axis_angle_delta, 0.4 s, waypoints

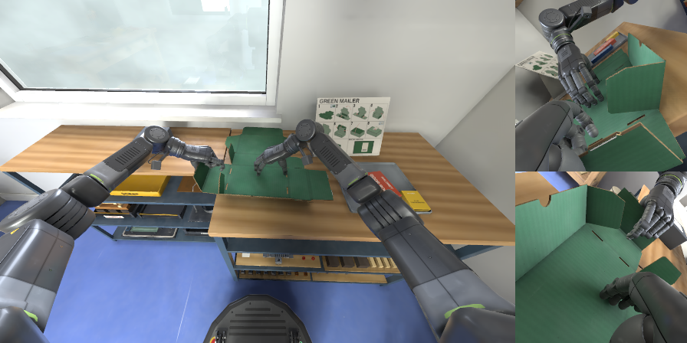R 583 -52 15, 6 3 -100, 1 100 3, 93, tips 13 -9 124, 21 99 126, 3 99 124, -13 101 122, -28 100 105. L 572 173 27, 2 -32 -95, -6 95 -32, 39, tips 15 -9 113, 15 -82 114, 6 -43 74, -10 -40 66, -21 -40 60. Base. Head 0 42. Camera 123 3 520, 68 0 -73, 0 -100 0

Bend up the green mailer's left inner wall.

right position: -0.2 -0.1 -1.3; rotation: -0.64 0.77 0.00 0.9; gripper: 9.0; thumb: 0.1 0.3 0.1; index: 0.0 0.0 0.0; middle: 0.1 0.0 0.1; ring: 0.0 0.0 0.0
left position: -0.1 -1.6 1.8; rotation: 1.00 0.07 0.01 16.4; gripper: 2.4; thumb: 0.0 -0.6 -0.2; index: 0.0 0.0 0.0; middle: 0.0 -0.1 0.0; ring: 0.0 0.0 0.0; little: 0.1 0.2 0.1
base: 0.0 0.0 0.0
